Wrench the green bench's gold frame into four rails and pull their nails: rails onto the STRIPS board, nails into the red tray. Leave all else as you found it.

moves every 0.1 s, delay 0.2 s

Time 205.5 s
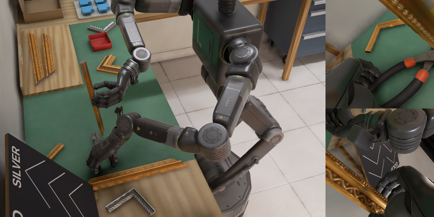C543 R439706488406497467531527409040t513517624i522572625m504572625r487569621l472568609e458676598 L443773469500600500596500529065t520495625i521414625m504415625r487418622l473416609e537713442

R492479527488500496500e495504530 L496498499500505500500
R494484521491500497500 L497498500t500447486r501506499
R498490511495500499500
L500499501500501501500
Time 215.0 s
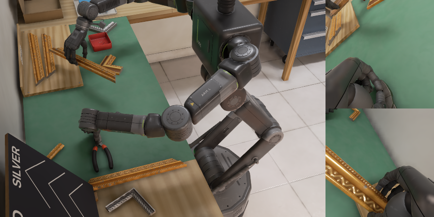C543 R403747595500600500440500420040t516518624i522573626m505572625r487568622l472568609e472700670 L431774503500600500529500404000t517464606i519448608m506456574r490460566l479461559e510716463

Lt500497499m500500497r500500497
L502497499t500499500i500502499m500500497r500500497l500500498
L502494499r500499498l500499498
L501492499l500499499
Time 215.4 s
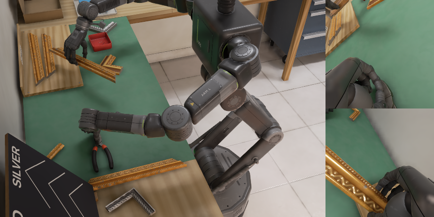C543 R403747595500600500440500420040t516518624i522573626m505572625r487568622l472568609e472700670 L431774503500600500529500404000t518462605i520449608m506456569r490460562l479460556e510716463

L501491500
L501490500t500498500l500500501
L501488500r500500501
L501485499
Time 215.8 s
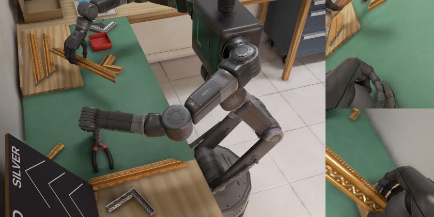C543 R403747595500600500440500420040t516518624i522573626m505572625r487568622l472568609e472700670 L431771503500600500529500404000t518462605i520451607m506456568r490459560l479459554e510715463

L501481499
L502484500t500498499
Li500502499r499499499l500500499
Lt501497499m500500499
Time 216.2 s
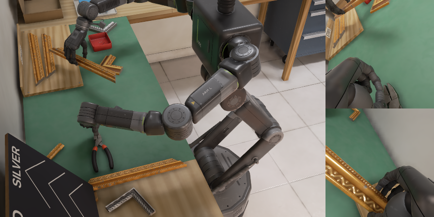C543 R403747595500600500440500420040t516518624i522573626m505572625r487568622l472568609e472700670 L431766502500600499529499404000t517461606i520450607m506456568r490459561l478460555e510712462

L501499499t501497498i500503498m500500498r500499498l500500498
Lt500498499i500501499
L501500499t500500499i500500499m500499500l501500500
Ri498476492m499485495r502497500 L501502499t500503500i499494500m500500502r500501503l501501502
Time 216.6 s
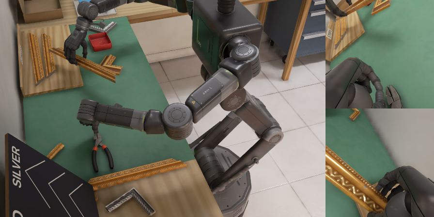C543 R403747595500600500440500420040t516518624i522573626m505572625r487568622l472568609e472700670 L431764503500600500529499404000t517461606i520450607m506456567r490458559l478459554e510711461

L500504499t500507502i498489501m500501507r500502504l501501506
L500505499t500507501i498488501r500503504l500501505
L500505498t500505501m500500505r500502503
L501504498t500502500r500500502l500500502
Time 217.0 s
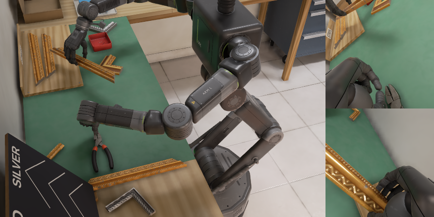C543 R403747595500600500440500420039t516518624i520573625m503572625r488568622l472568609e472700670 L431765502500600500529500404000t517464606i519444607m507457569r490459561l479461556e510712462

L501505499i500499500
L501507499r500499501
L501508499r500499501
L501509499
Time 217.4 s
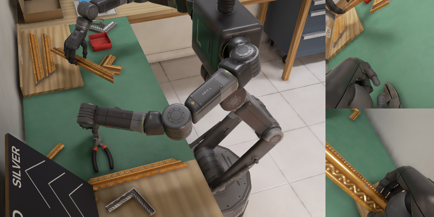C543 R403747595500600500440500420039t516518624i520573625m503572625r489568622l472568609e472700670 L431767502500600500529500404008t517469607i518436608m507457574r490461565l479461560e510713462

Rt501540486i500475492r500498500 L501510500
L502510500e500502502
L502507500
L501502499
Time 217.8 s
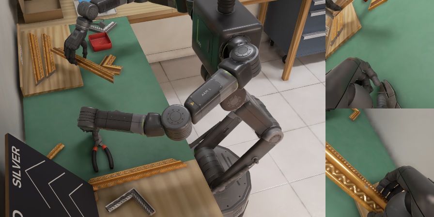C543 R403747595500600500440500420039t516518624i520573625m503572625r489568622l472568609e472700670 L430772502500600500529500404008t517469607i518436608m507457574r490460566l479461560e509715464

hold
hold
Lt500497500i500504500
Lt500495500i500505500
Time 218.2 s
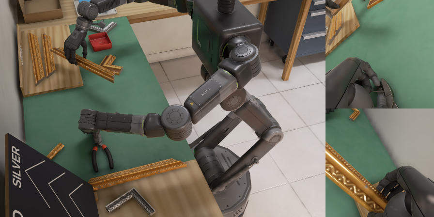C543 R403747595500600500440500420039t515518624i520573625m503572625r488568622l472568609e472700670 L431774502500600500529500404008t517469607i518436608m507457574r490460566l479461560e509715464

Li500505500
Li501505500
Rt500540487m502485494r500498500 Li501505500
Lt500499500i500505500
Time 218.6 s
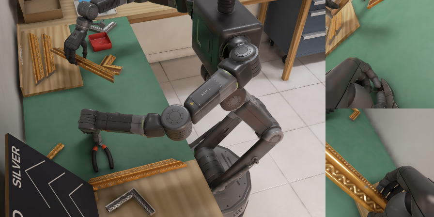C543 R403747595500600500440500420039t515518624i520573625m503572625r488568622l472568609e472700670 L431774502500600500529500404001t517465607i518441608m507457574r490460566l479461560e509715464

Lt500498499i500505499
Lt500497499
Lt500497500
Lt500496500
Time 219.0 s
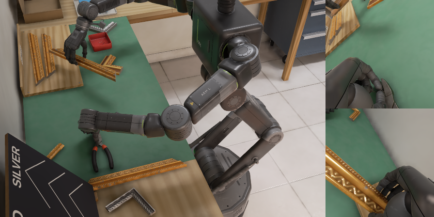C543 R403747595500600500440500420040t514517625i520572625m504572625r488568622l472568609e472700670 L431774502500600500529500404000t517463606i519447608m507457574r490460566l479461560e509715464

Lt500496500i500501500
Rt503541486i500476492 Lt500499499i500502499
Lt501496497i501505497m500500498r500500498l500500498
Lt502493495i502509495m500500497r500500497l501500497
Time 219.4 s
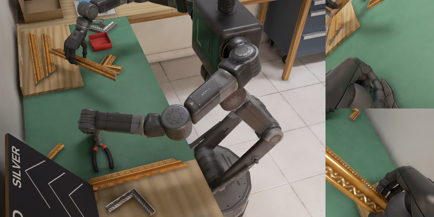C543 R403747595500600500440500420040t513517625i520572625m504572625r488568622l472568609e472700670 L430774502500600500529500404000t517460607i519448608m507457574r490460566l479461560e509715464

L501496499t502491495i502509495m500500497
L500494499i502509494m500500497r500500497l501499497
L499492500m500500497r500500497
Rt504541486r499498500 L500492500i502509494m500500497l500500498
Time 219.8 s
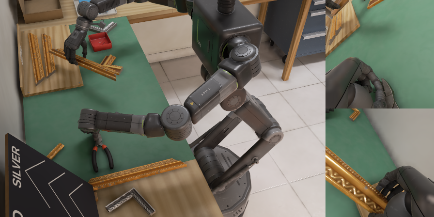C543 R403747595500600500440500420040t514517625i521572625m504572625r488568622l472568609e472700670 L430773502500600500529500404000t518460606i519449608m507456571r490460563l479461557e509715464

L500488500m500500497r500500497l500500498
L501485499
L501482499m500500497r499499497l500499498
L502482499
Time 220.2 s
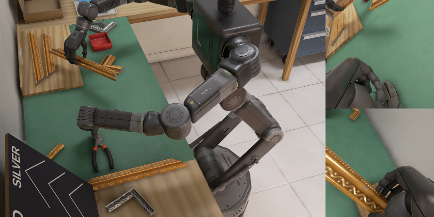C543 R403747595500600500440500420040t514517625i521572625m504572625r488568622l472568609e472700670 L430769502500600500529500404000t518460606i519449608m507456567r491460559l479460554e509714464

L501488500
Lm500499498r500499499l500499498
L501499500
Rt505541486r500497500
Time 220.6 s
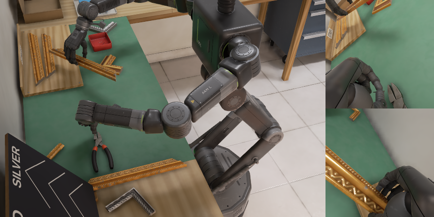C543 R403747595500600500440500420040t514517625i521572625m504572625r487568622l472568609e472700670 L430764502500600500529500404000t518460606i519449608m507456564r490459557l478459552e509711462

R500499496500502500500 L505498498501498501500t501491495r500498499
R496500485501508501500 L521496495500490501500
R492500473503515502500 L538495492500482500500e541498460
R491500466504519503500 L547494490501479500500e550493457
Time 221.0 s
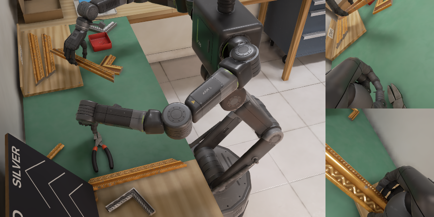C543 R403747594500600500438500422040t515517625i521572625m504571625r488567622l472568609e471700670 L431763502500600500532500405000t518460606i519449608m507455563r490457556l478458551e510711462

R490500466504520504500 L547493491501479500500
R489502468504520503500e482498466 L546493493501479500500
R488503468503520503500e481498460 L545493494501479500500
R488502468503520503500 L545493493500479499500
